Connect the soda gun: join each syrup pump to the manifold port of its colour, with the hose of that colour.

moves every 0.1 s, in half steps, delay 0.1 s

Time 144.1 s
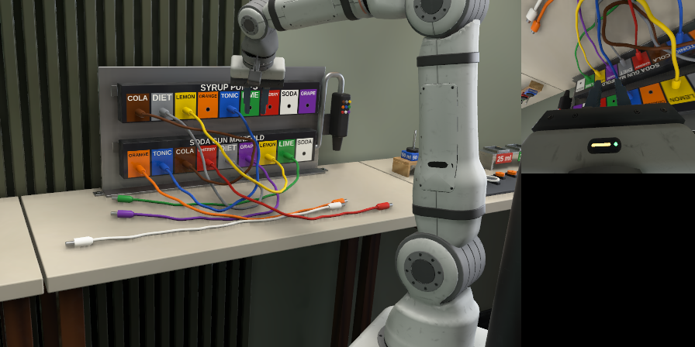C517 R503553552500587550400499502024e568493461

R631538484500550497500
R628544484500550497500
R624552485500550500500
R622560484500550500500
R618566485500548497500
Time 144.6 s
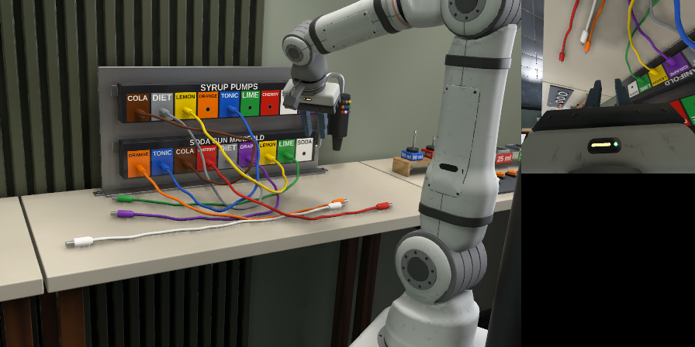C517 R537565548522587545411499546024e579493451

R614570486500548497500
R608578486500548500500
R605582486500548500500
R591574488500542500500
R571560491501532499500
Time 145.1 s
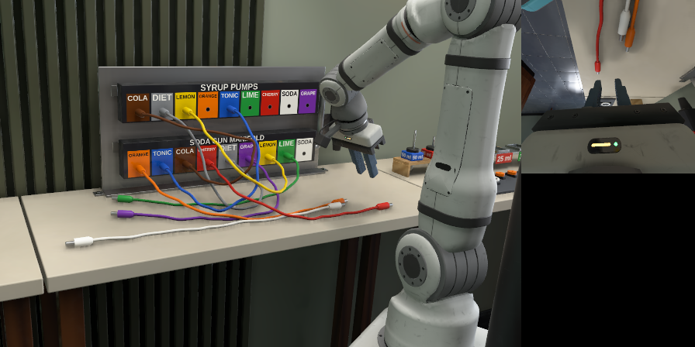C517 R567585544539587531439499579024e578493450

R544540494500522497500
R517516498
hold
hold
R500500500
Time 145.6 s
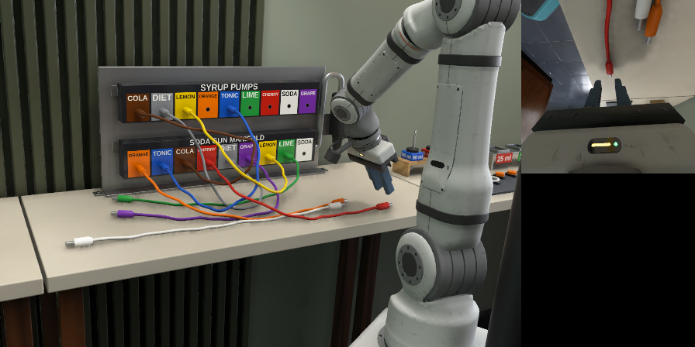C517 R574592543544586526450500587024e576493454

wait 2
R501516504
R503540511
R503552511
R501548504
R500532500
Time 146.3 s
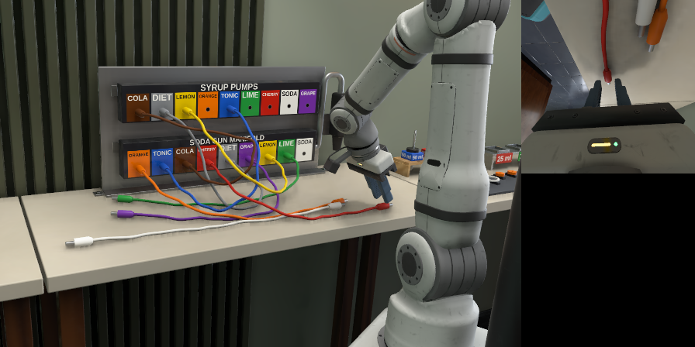C517 R575599545544586526450500587024e574493460

hold
R500502500
R500502500500498503476
hold
R500502500500500500500
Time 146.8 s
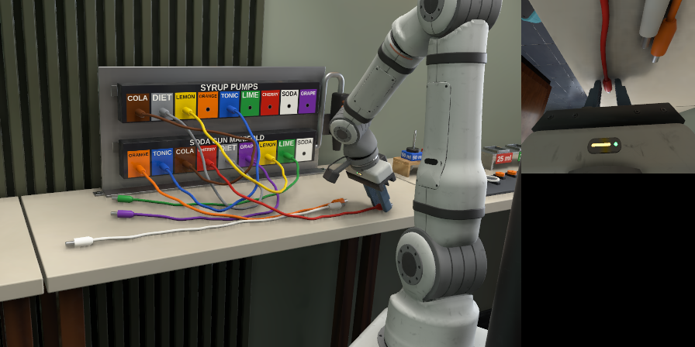C517 R575603545543586526449499586024e573493463

hold
hold
hold
hold
hold
R497470503500496500500
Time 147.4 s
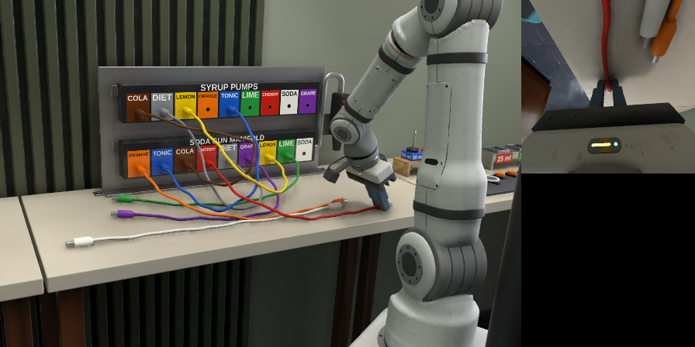C517 R575603545543586526450499586014e573493463

R490438507501488499500
R473418515503472497500
R455416523502458496500
R447416528503452494500
R448418530504450496500
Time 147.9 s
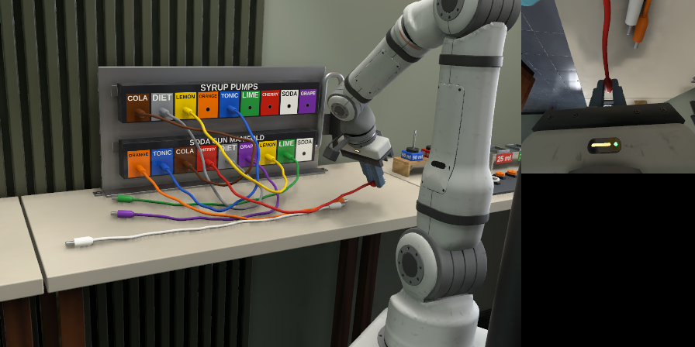C517 R569588548539585535434499575014e577493452

R448418530504450496500
R447420528506450497500
R443424530504448499500
R442430532504448499500
R437440535503448500500
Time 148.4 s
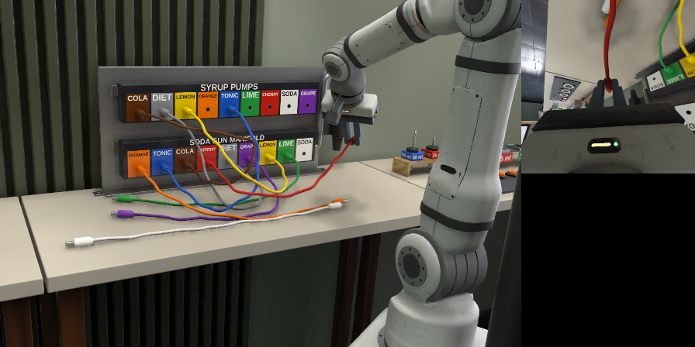C517 R553564556518582554405500532014e581493443

R434450535500448500500
R430464539497448500500
R424476542494450500500
R418492544493450498500
R415502547490450498500
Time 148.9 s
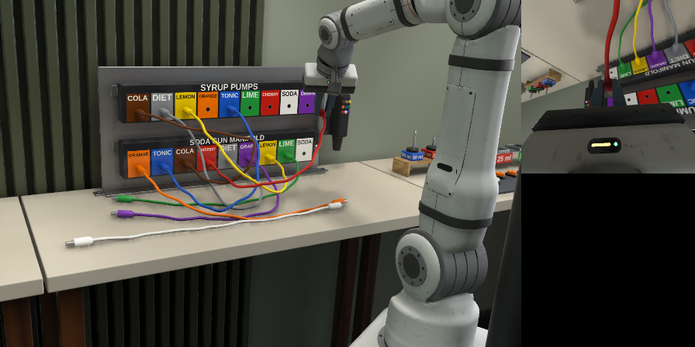C517 R533553567492583555401500485014e577493453

R419506551490456498500
R429510556493464498500
R448512552496478498500
R468510544
R485504525
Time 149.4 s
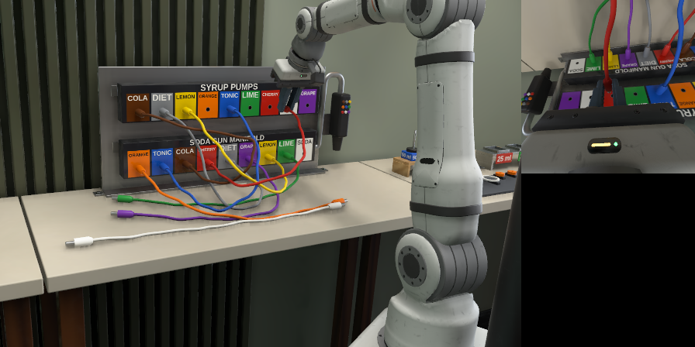C517 R515556580478587544411500455014e567495472

hold
hold
hold
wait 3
R501500499
hold
